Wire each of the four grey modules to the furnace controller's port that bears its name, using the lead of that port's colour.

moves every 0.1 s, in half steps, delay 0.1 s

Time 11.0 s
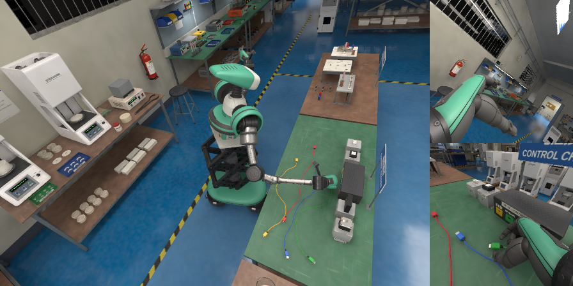C543 R618786447498583555600500504018t515523624i515570625m506543574r490540566l479539560e518754447 L538676704548507587580538453096t515512623i521394624m504394625r487393622l472396602e510765649

R501512503
R499510502
R499508502
hold
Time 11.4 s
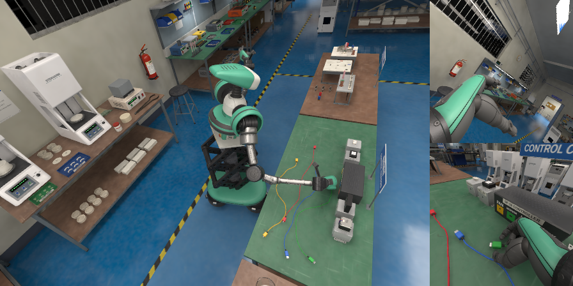C543 R618789448498583555600500504018t515523624i515570625m506543574r490540566l479539560e518755448 L538676704548507587580538453096t515512623i521394624m504394625r487393622l472396602e510765649

hold
R502498501
R502496501t499503500i500497500
Rt500505500i500495500
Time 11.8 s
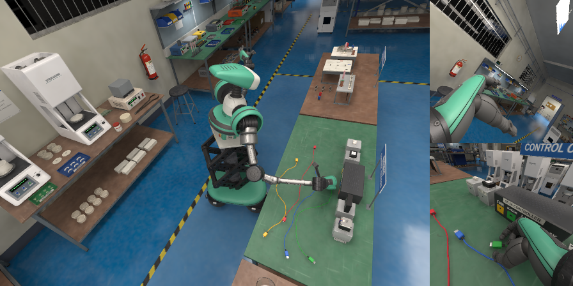C543 R619789448498583555600500504018t515524624i515570625m506543574r490540566l479539560e518755448 L538676704548507587580538453096t515512623i521394624m504394625r487393622l472396602e510765649

hold
Rt501508498i501492498m500500499r500500499l500500499
Rt502523493i504477492m500500497r500500497l500500498
Rt500502499i500497499m500501500r500500499l500500499
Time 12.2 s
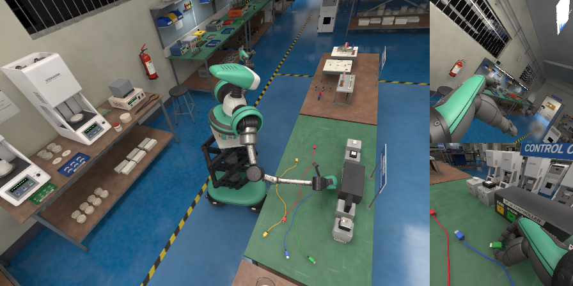C543 R619789448498583555600500503009t515529624i515564625m506543574r490540566l479539560e518755448 L538676704548507587580538453096t515512623i521394624m504394625r487393622l472396602e510765649

Rt501512496i502488496m500500499r500500499l500500499
Rt503527488i505474487m500500497r500501498l500500498
Rt505537480i507465479r500500497
Rm500500497r500500497l501501497
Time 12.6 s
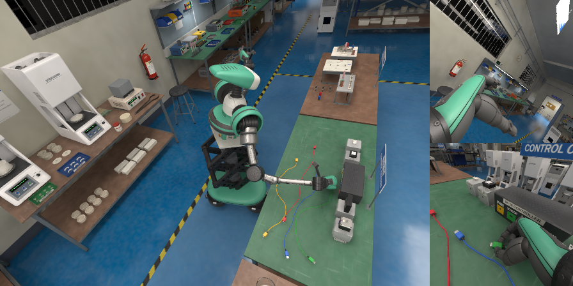C543 R619789448498583555600500503002t516534622i516558623m506544571r490540563l479539557e518755448 L538676704548507587580538453096t515512623i521394624m504394625r487393622l472396602e510765649

Rt505537480i508464479m500500497r500500497
Rm500500497r500500497l501501498
Rm500500497r500501497l500500498
R500496500502502501500t504535481i508463478m500500497l500500498
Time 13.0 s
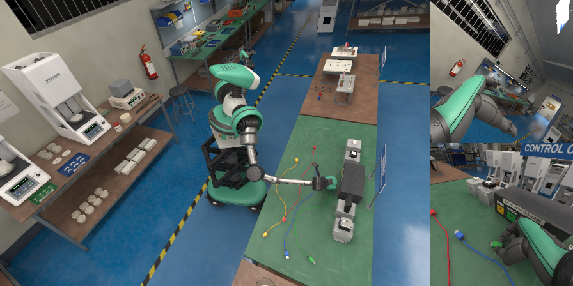C543 R619789448498583555600500503001t516536622i516559624m506544567r490540560l479540554e518755448 L538676704548507587580538453096t515512623i521394624m504394625r487393622l472396602e510765649

R499488502502510501500
R498476503503518499500i508463477m500501497r500501498l500501498
R499464512504530498500
R505456525504540501500
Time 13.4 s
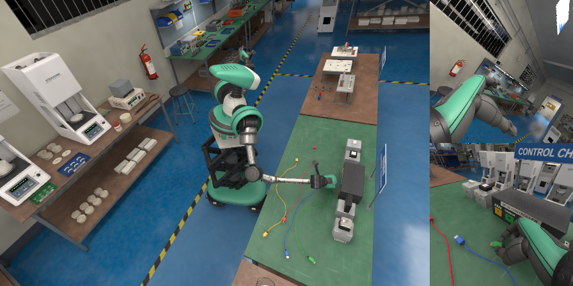C543 R619785449503582557600500494001t516536622i516559624m507544564r490542557l478541552e515756448 L538676704548507587580538453096t515512623i521394624m504394625r487393622l472396602e510765649

R512454544504548501500r499501499l500501499
R518458563506552499500
R520468574507556497500
R524478579507556497500
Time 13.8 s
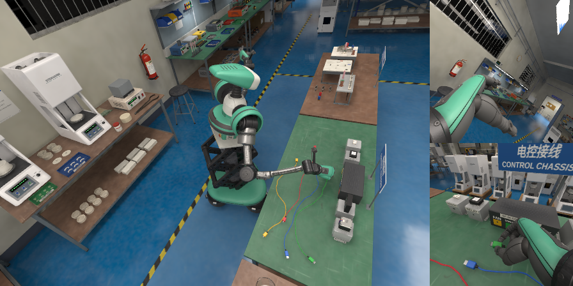C543 R622776459524581554591501458001t516536622i516559624m507545563r490542556l478542551e508758451 L538676704548507587580538453096t515512623i521394624m504394625r487393622l472396602e510765649

R527484581504556498500
R530490581504558498500e541552561
R531494579504558498500
R534498578501558498500
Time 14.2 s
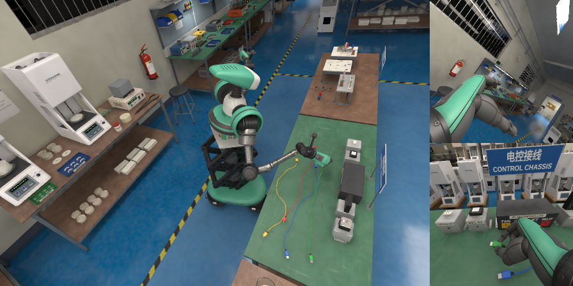C543 R629774476546578542565502424001t516536622i516559624m507545563r490542556l478542551e511767461 L538676704548507587580538453096t515512623i521394624m504394625r487393622l472396602e510765649

R534500578498558499500
R537504578500556500500
R540506577500556500500
R542508577499556502500
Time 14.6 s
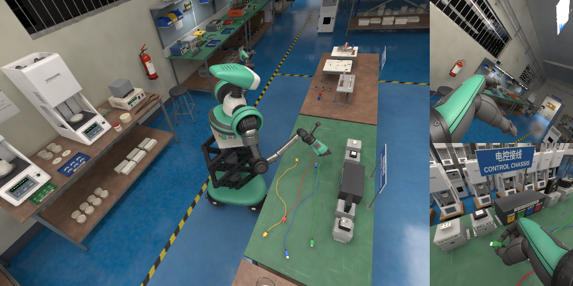C543 R637775492560578519528502404001t516536622i516559624m507545563r490542556l478542551e528776479 L538676704548507587580538453096t515512623i521394624m504394625r487393622l472396602e510765649

R545510573499556502500
R549510571499556502500e595470602
R555512566499558502500e596452601
R560514557501556503500e596432598
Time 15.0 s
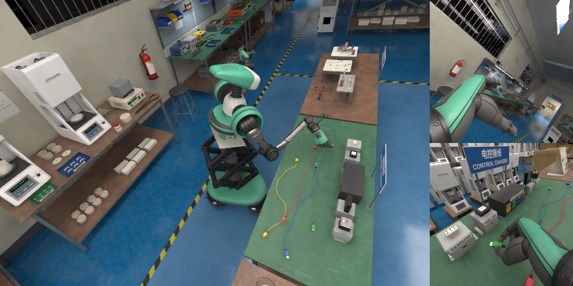C543 R647777507561579492486501401001t516536622i516559624m507545563r490542556l478542551e548773502 L538676704548507587580538453096t515512623i521394624m504394625r487393622l472396602e510765649

R559516542502552504500
R554516527502546504500
R544514510502538504500e575408536
R534508499503530502500e565412515
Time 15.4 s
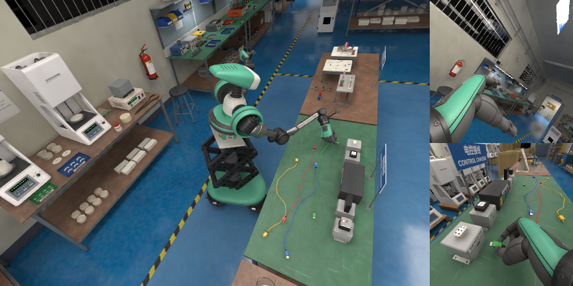C543 R659781515552580471450501413001t516536622i516559624m507545563r490542556l478542551e567756521 L538677704548507587580538453096t515512623i521394624m504394625r487393622l472396602e510765649

R520504492502522501500e543432507
R509502494502512501500e526456505
R505502496e512480501
R504502498e506492499
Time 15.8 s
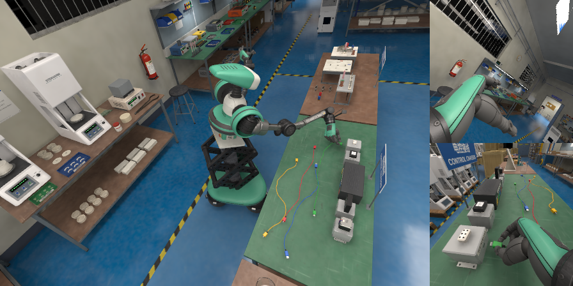C543 R663782514547581465439501421001t516536622i516559624m507545563r490542556l478542551e577741523 L538676704548507587580538453096t515512623i521394624m504394625r487393622l472396602e509765649

R501502498500500500500e503498499
R501500498
hold
hold
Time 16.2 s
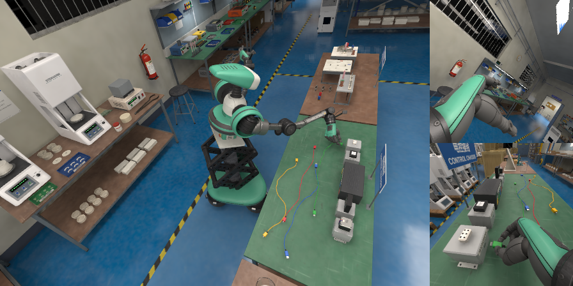C543 R664782514547581465439501421001t516536622i516559624m507545563r490542556l478542551e578740523 L538676704548507587580538453096t515512623i521394624m504394625r487393622l472396602e509765649

hold
R497500498 B501500500
R491500496 B504501500
R487500494 B507502500
R485500490 B509503500
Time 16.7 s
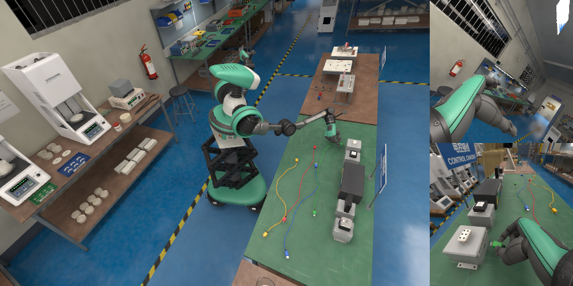C543 R663782513547581465439501421001t516536622i516559624m507545563r490542556l478542551e578741523 L538676704548507587580538453096t515512623i521394624m504394625r487393622l472396602e510765649

R481500489 B511503500
R477500487 B513503500
R476500486 B514504500
R476502486 B514504500
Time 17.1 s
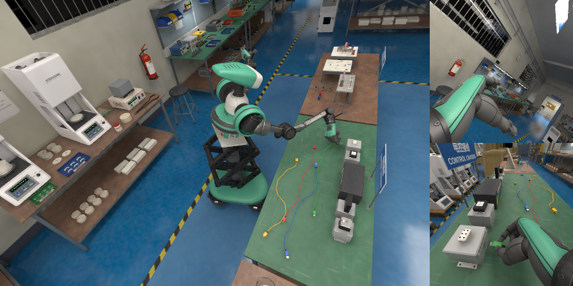C543 R663782514547581465439501421001t516536622i516559624m507545563r490542556l478542551e579749522 L543676707548507587580538453096t515512623i521394624m504394625r487393622l472396602e514765651

R475500488e478530493 B513504500
R477498487e477528502 B513504500
R479498488e479524505 B512503500
R482500491e482518505 B510502500
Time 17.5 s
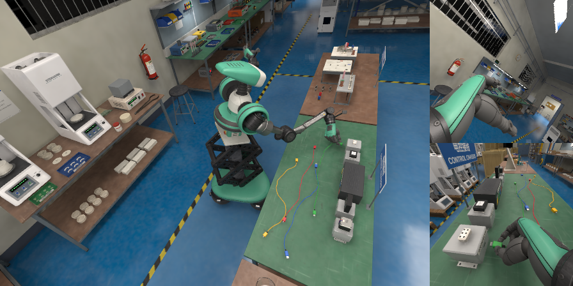C543 R663782514547581465439501421001t516536622i516559624m507545563r490542556l478542551e579756523 L548677710548507587580538453096t515512623i521394624m504394625r487393622l472396602e520765655

R488500492e486512503 B507502500
R492498494t503534482i508462477r500501500e492506502
R494498498 B501501500
hold
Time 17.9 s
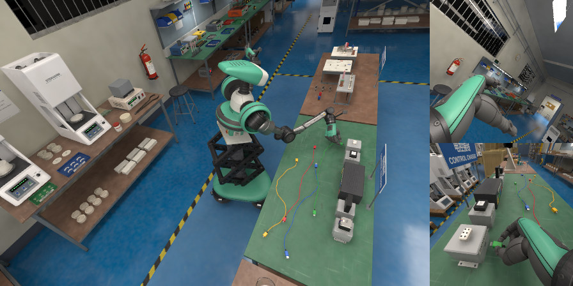C543 R664782514547581465439501421001t516536622i516559624m507545563r490543556l478542551e579759526 L551677712548507587580538453096t515512623i521394624m504394625r487393622l472396602e523765657

hold
hold
hold
R500498500
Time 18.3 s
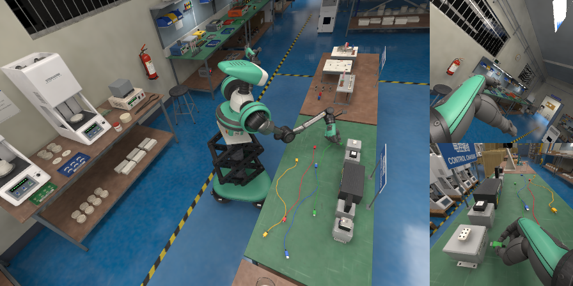C543 R663782514547581465438501421001t516536622i516559624m507545563r490543556l478542551e579759526 L551677712548507587580538453096t515512623i521394624m504394625r487393622l472396602e522765657

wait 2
R501500498
R509506497498502499500
R517510492497502498500
R517506492
